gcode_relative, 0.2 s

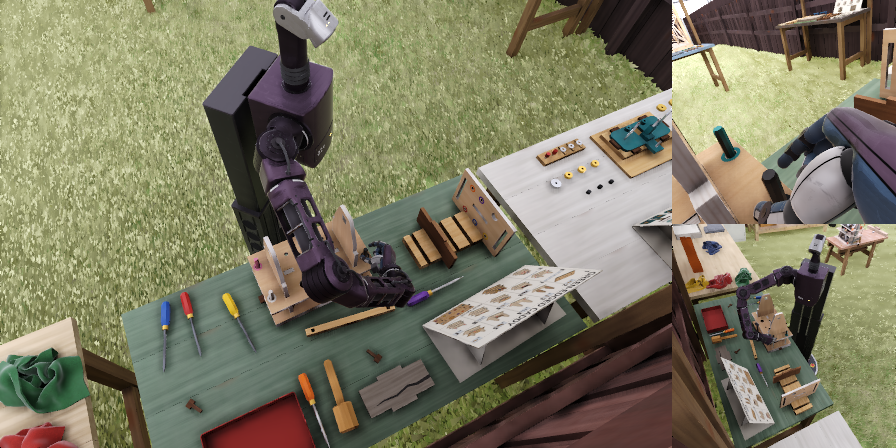R 318 -134 168, -79 14 -60, 17 98 0, 21, tips 13 16 104, 13 62 106, 6 37 62, -8 34 55, -18 32 49. Base. Camera 442 -685 1300, -19 46 -87, 92 40 1

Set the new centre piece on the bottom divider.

G91 G1 X8.4 Y-1.5 Z25.5 A0.0 B0.0 C0.0 S21.2
